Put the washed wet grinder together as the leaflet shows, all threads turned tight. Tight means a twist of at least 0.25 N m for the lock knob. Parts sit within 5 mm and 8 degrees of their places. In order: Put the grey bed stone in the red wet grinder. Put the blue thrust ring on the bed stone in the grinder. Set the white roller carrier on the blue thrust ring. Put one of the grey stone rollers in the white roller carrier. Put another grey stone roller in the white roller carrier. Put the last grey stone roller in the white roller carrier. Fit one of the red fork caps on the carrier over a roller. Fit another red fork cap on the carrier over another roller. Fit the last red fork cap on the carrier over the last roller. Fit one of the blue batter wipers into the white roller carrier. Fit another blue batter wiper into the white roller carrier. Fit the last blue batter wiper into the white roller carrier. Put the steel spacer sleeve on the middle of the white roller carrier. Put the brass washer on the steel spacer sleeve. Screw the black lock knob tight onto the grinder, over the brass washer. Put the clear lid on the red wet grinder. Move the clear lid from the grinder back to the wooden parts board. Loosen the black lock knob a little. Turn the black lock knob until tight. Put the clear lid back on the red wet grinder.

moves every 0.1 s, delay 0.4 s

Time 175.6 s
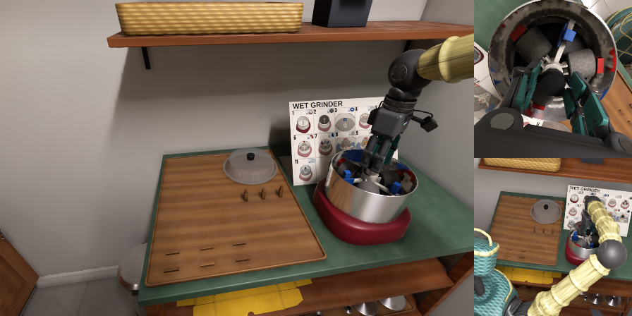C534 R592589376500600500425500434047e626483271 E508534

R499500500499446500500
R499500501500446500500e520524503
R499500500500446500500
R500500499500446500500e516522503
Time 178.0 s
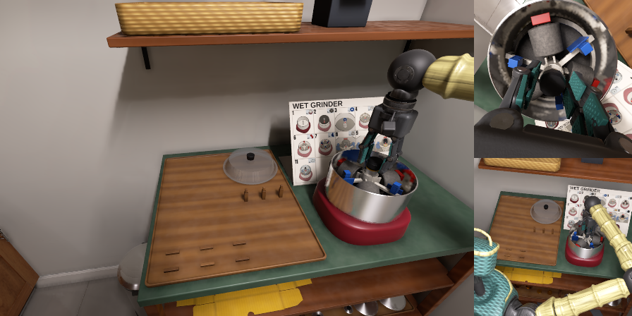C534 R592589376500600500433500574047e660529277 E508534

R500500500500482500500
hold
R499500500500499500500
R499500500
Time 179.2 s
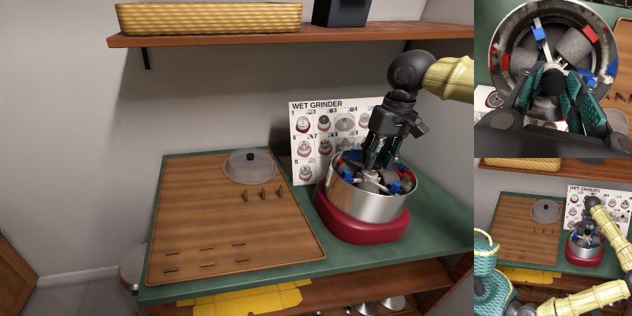C534 R592589376500600500400500499037e661534278 E508534

R498500500500544500500
R498500500500551500500e497492499
R498500500501552500500
R498500500501552500500
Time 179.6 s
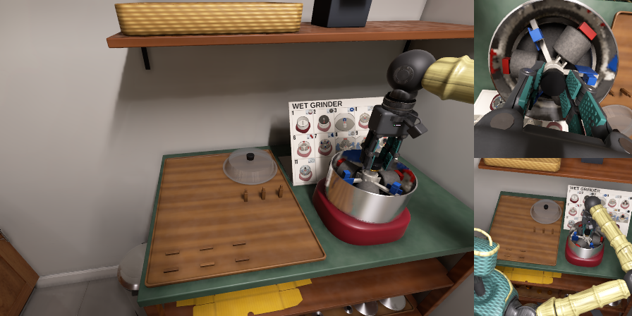C534 R592589376500600500401500510036e661533278 E508534

R498500500500552500500e496490498
R498500500501552500500
R497500500501552500500e496490498
R497500500501552500500
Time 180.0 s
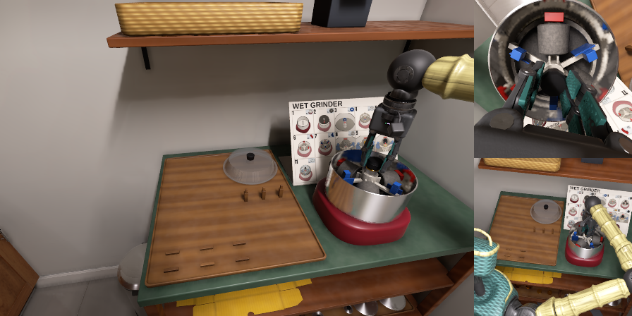C534 R592589376500600500432500573036e660530277 E508534

R498500500501552500500e495488498
R498500500501552500500
R498500500501552499500e493487498
R498500501500552499500
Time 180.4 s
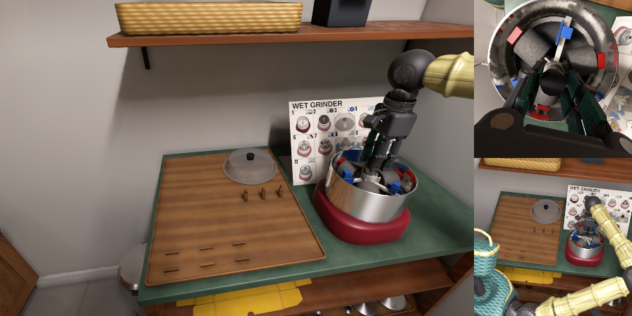C534 R592589376500600500504500600036e658525276 E508534

R498500501500552499500e492485498
R498500501501552499500
R498500501501552499500e491484498
R498500501500552499500
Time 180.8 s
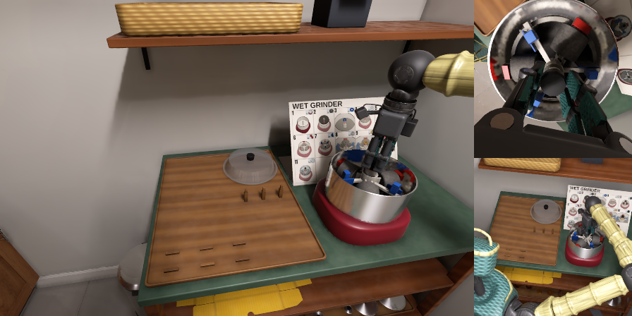C534 R592589376500600500567500575036e656520275 E508534

R498500501500553499500e488481498
R498500500500554499500
R498500500500555499500e485479498
R498500500500554499500
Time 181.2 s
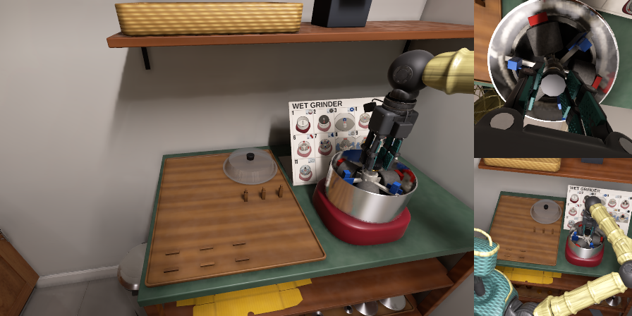C534 R592589376499600500600501505036e652513274 E508534

R498500500500554499500e482478498
R498499500500554499500
R499499500500554500500e478476499
R499499500500554500500e478477499
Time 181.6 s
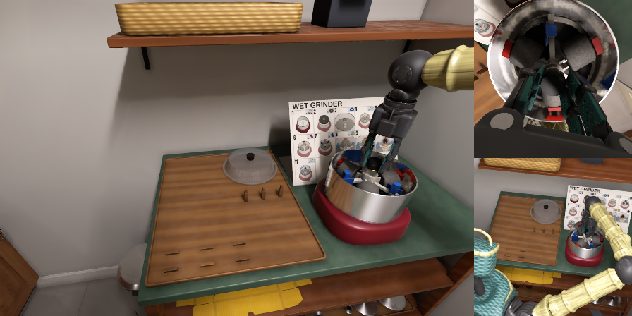C534 R592589376499600500564500423036e647505272 E508534

R499499500500550500500
R498499500500544500500e477479500
R498499500500536499500
R499499500500527500500e484488500
